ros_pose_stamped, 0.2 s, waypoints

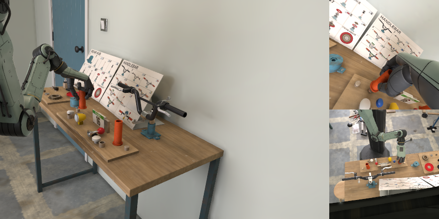R 246 482 115, 16 7 -99, 91 39 17, 21, tips 20 36 149, 31 77 149, 8 76 150, -13 51 67. Base. Camera 457 -721 498, 16 93 -33, 99 -13 11
pose: {position: {x: 0.2460, y: 0.4821, z: 0.1147}, orientation: {x: 0.548, y: 0.832, z: 0.072, w: 0.047}}
gripper: {position: 0.0208}
thumb: {thumb_x: 0.0197, thumb_y: 0.0365, thumb_z: 0.1486}
index: {index_x: 0.0309, index_y: 0.0766, index_z: 0.1495}
middle: {middle_x: 0.0076, middle_y: 0.0762, middle_z: 0.1496}
ring: {ring_x: -0.0134, ring_y: 0.0512, ring_z: 0.0675}
base: {forward: 0.0000, left: 0.0000, turn_left: 0.000}

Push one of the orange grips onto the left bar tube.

pose: {position: {x: 0.2469, y: 0.4824, z: 0.1156}, orientation: {x: 0.548, y: 0.832, z: 0.072, w: 0.047}}
gripper: {position: 0.0056}
thumb: {thumb_x: 0.0237, thumb_y: 0.0684, thumb_z: 0.1356}
index: {index_x: 0.0289, index_y: 0.0626, index_z: 0.1445}
middle: {middle_x: 0.0076, middle_y: 0.0602, middle_z: 0.1426}
ring: {ring_x: -0.0134, ring_y: 0.0523, ring_z: 0.0674}
